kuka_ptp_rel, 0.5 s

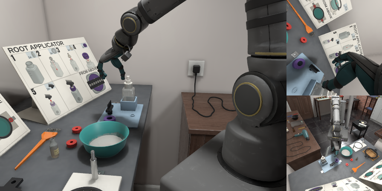R joints 24 5 33 115 -22 20 -10, 519 40 170, 17 -34 -93, 89 46 0, 57, tips 13 5 104, 20 75 105, 6 75 105. Torso joints 531. Base. Camera -40 439 357, 67 -65 -36, -70 -72 0

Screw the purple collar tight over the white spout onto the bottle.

PTP_REL {A1 14.18, A2 14.59, A3 11.69, A4 -2.10, A5 28.68, A6 2.81, A7 -42.58}
GRIP(58.3)
